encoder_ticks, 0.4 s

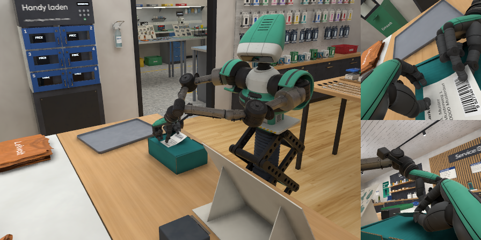R joints 77 62 -105 101 69 45 42, 537 -103 116, 31 92 -24, 67 -3 74, 0, tips 14 38 124, 17 48 124, 6 45 63, -10 43 56, -22 42 51. L joints 86 3 -65 47 -90 65 140, 623 -98 108, 1 -7 -100, -24 97 -7, 24, tips 15 -27 124, 23 -66 125, 6 -67 125, -10 -40 66, -21 -39 59. Torso joints 222. Base. Camera 1308 1048 706, -53 -77 -35, -82 57 -2
2925,2750,855,3199,2834,2562,2527,0,14,38,124,17,48,124,6,45,63,-10,43,56,-22,42,51,3022,2081,1304,2587,1018,2791,3641,24,15,-27,124,23,-66,125,6,-67,125,-10,-40,66,-21,-39,59,222,0,0,2048

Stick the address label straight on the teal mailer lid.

2926,2748,856,3195,2834,2562,2530,0,19,47,122,18,42,122,6,45,63,-11,43,56,-22,42,51,3009,2079,1301,2578,1017,2778,3628,24,15,-28,124,23,-66,125,6,-66,125,-10,-40,66,-21,-39,59,222,0,0,2048
